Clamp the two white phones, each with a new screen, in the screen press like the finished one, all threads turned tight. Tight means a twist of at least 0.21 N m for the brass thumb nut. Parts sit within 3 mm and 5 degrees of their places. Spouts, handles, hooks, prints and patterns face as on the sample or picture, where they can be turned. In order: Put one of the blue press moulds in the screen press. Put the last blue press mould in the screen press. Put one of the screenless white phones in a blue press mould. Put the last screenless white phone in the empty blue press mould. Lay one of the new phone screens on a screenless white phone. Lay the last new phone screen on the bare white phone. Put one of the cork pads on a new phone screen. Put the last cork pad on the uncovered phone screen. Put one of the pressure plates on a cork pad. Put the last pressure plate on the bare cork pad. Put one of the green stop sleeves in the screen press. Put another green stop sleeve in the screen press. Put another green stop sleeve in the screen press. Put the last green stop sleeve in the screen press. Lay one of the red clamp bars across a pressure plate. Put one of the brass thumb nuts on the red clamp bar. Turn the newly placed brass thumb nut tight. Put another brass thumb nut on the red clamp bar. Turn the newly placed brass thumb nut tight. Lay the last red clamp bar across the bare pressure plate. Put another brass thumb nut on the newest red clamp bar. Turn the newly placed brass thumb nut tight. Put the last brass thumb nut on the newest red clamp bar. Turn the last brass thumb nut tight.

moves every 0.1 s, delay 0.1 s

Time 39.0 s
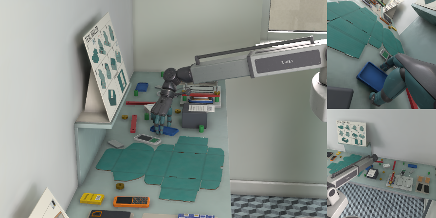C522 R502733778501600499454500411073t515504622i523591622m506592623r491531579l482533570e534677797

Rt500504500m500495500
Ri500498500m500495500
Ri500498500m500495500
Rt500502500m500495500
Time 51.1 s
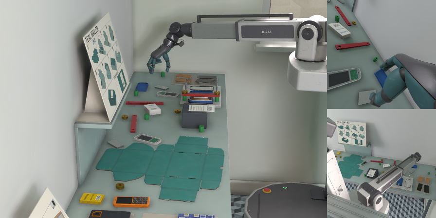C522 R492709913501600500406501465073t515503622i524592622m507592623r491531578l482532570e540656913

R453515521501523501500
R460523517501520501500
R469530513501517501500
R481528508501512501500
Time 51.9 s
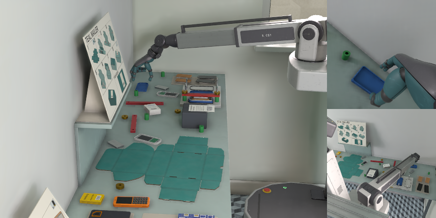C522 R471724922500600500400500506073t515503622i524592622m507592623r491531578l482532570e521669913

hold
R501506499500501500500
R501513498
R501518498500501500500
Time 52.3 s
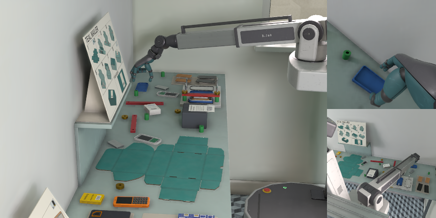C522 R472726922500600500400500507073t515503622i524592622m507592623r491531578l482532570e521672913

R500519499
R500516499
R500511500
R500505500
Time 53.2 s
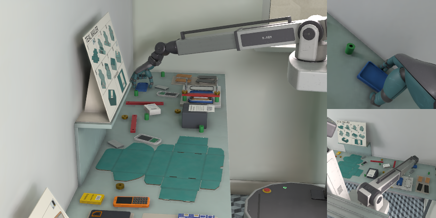C522 R472733921500600500400500507070t515505622i524590623m507590623r491531578l482532570e521678912

Rt500503500i500496500m500495500
Rm500495500
Rt500502500i500496500m500495500
Rt500503500i500496500m500495500
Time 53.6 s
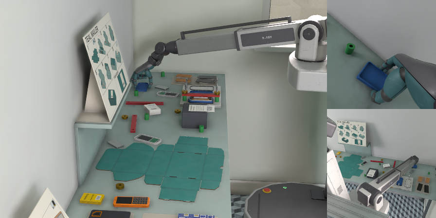C522 R472733921500600500400500507059t515510622i524584623m507583623r491531578l482532570e521678912

Rt500504500i500496500m500495500
Rt500503500i500501500m500498500
Rt501510499i500497500m500496499r500499497l501500499
Rt501517498i499493500m500492498r500499496l502499496
Rt501518497i499491500m499490498r500499496
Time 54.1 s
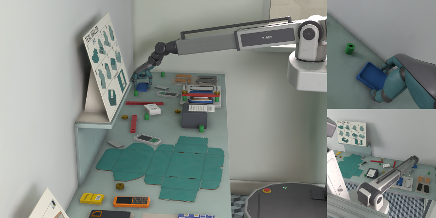C522 R472733921500600500400500507055t515512622i524582623m507581623r492531576l482532569e521678912

Rt501519497i499489500m499488498r500499496l502499496
Rr500499496l501499496
Rr500499496l501499496
Rr500499496l501499496
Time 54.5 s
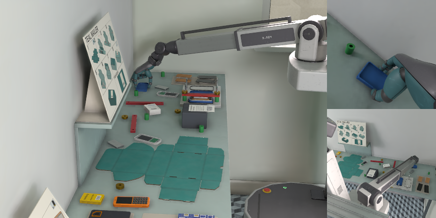C522 R472733921500600500400500507054t515512622i523581623m506580623r492530573l483530564e521678912

R500499501t500519496r500499496l501500497
R500491501
R500480500501497500500r500499496l500501498
R500465500500488500500
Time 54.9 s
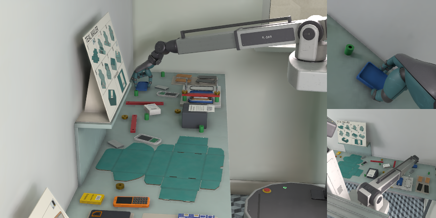C522 R472729922500600500400500506053t515512622i523581623m506581623r492529569l484530560e522674913

R502454500500478500500r500500496l500501498
R506448500500471500500
R511448498499466500500
R518452498499464500500r500500497l501500499
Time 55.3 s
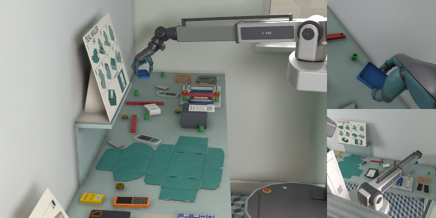C522 R474709921500600501405500468053t515512622i523581623m506581623r492529566l483531557e521657921

R525459497499464500500
R533468496499464499500
R538475495499464499500
R544482494499464499500
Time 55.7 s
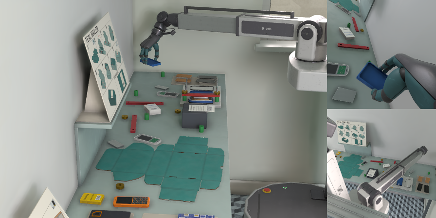C522 R485696920500600501428500430053t515512622i523581623m506581623r492528564l483531556e523647927

R548489494499464499500
R552495494499464499500
R555498493500467499500
R557500493500475499500
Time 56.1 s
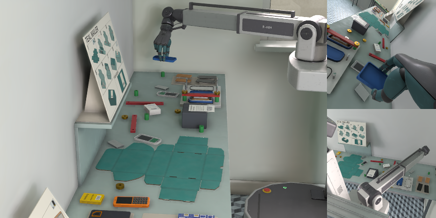C522 R508692916499600501476500403053t515512622i523581623m506581623r492528564l483531556e532642930

R558501492499484498500
R558504492499492498500
R557508493
R554517493
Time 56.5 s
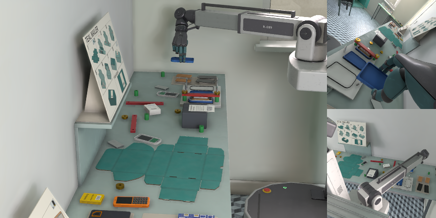C522 R529693913499600500491500400053t515512622i523581623m506581623r492528564l483531556e545642927

R549527493
R540539495
R530547496
R518550498
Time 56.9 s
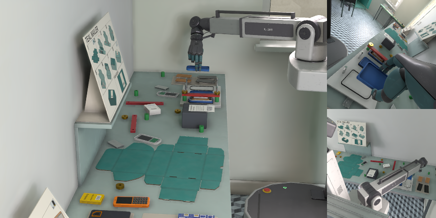C522 R548706911500600500491500400053t515512622i523581623m506581623r492528564l483531556e564651923

R510548499
R504538499
R501526500
R499512500t499518496m501488497l500500501
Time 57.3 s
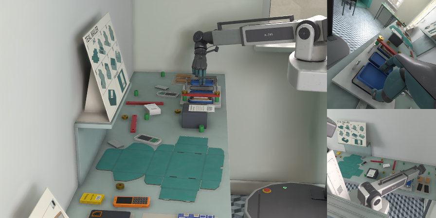C522 R552724910500600500491500400053t515512622i523581623m506581623r492528564l483531556e569668923

R499504500
hold
hold
hold
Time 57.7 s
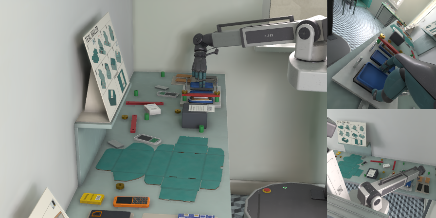C522 R552726910500600500491500400053t513513622i524581623m507581623r492528564l483531556e569670923

Rt502518497i499490499
hold
R499499500
hold
hold
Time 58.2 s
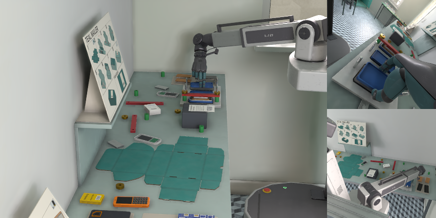C522 R552726910500600500491500400053t514512622i524581623m507581623r492528564l483531556e569670923

hold
R499501501
R500504501
R500505501501501501500
R500506500t502519497m499488498
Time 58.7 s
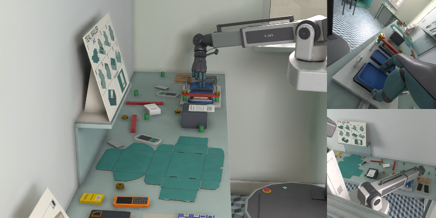C522 R552727910500600500491500400053t514512622i524581623m507581623r492528564l483531556e569671923

R500506500
R500505500
R500504500
R499503500
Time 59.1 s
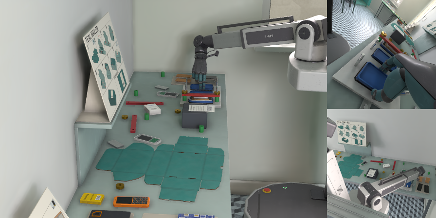C522 R552729910499600501490501400054t515512622i524581623m507581623r492528564l483531556e570673922

R499502500t501512499i499494500m499493499
Rt500502500i500499500m500499500r500500499
Rt500499500i500501500m500501500r500500501
Rr499500500
Ri500501500m500501500r500500499
Rt500499500i500501500m500501500r500500499
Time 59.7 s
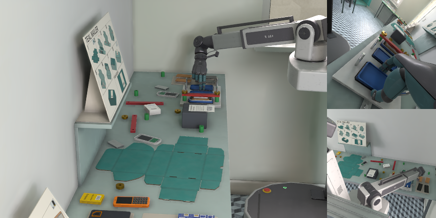C522 R552729910499600501490501400057t515510623i524582623m507582623r492528565l483531557e569673922

Rt500496500i500504500m500504500
Rt500493499i500508499m500509499r500501504l500500502
Rt500495500i500506500m500507500r499501506l500500508
Rt500498500m500504500l500500506
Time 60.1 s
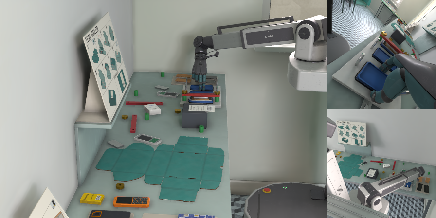C522 R552730910499600501490501400064t515507622i524586623m507586623r492529565l483531557e569673922

Rt500501500r499502509l499501509
Rm500499500
Rr500502505
Rr500501502l500501504
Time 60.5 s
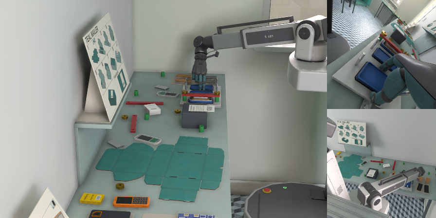C522 R552730910499600501490501400070t515505622i524589623m507590623r491530575l482531566e569673922

Rl500501503
Rr500500501
hold
R499497500
R499489500
R500482500
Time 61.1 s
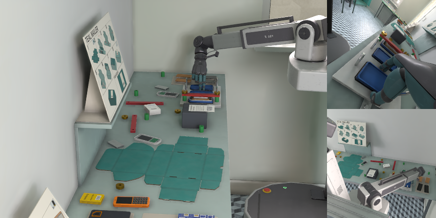C522 R552729910499600501490501400069t515505622i524589623m507590623r491531578l482532570e569673922

R500479500
R499483501
R499491500
hold
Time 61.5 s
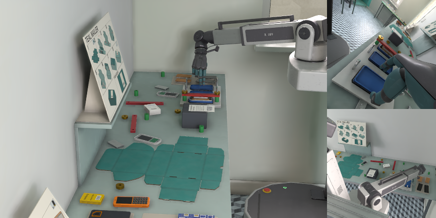C522 R552721910499600501490501400069t515505622i524589623m507590623r491531578l482532570e570666922

hold
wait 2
Rt500497500i498503499m499491499
Rt500492501i495508498m498475493
Rt500488500i494512496m498460480
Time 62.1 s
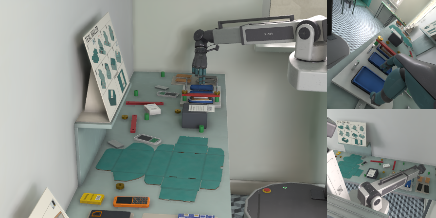C522 R552721910499600501490501400069t515502622i522592622m506580622r491531578l482532570e570666922

Rt500488500i494511497m500457468
Rm503473476
Rm503487484
Rm500495492
